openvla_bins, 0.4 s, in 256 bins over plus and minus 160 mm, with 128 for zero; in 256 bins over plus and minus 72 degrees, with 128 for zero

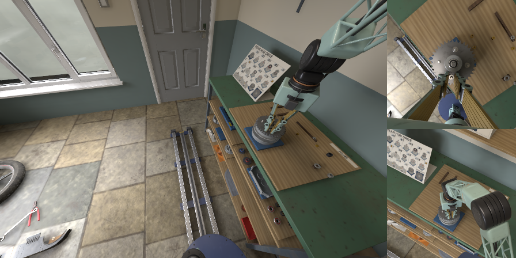R 395 -7 657, 0 63 77, 84 42 -34, 17. Camera 647, 0 -64 -77

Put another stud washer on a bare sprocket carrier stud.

128 128 128 128 128 128 41
